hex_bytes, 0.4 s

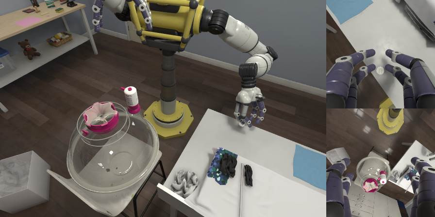R -185 325 825, 0 100 0, 100 0 2, 202, tips 29 -117 235, 29 116 235, -29 116 235, -29 -116 235. L 549 919 718, 18 87 -45, -93 1 -36, 33, tips 29 28 234, 29 -30 234, -29 -30 234, -29 29 235. Camera 1655, -2 74 68, 100 2 0

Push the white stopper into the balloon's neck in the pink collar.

8018008008008008000008008008008008008008008008008008008006BB80E8E2800800800E798007C77E58008527DA8008527DA8007A67DA
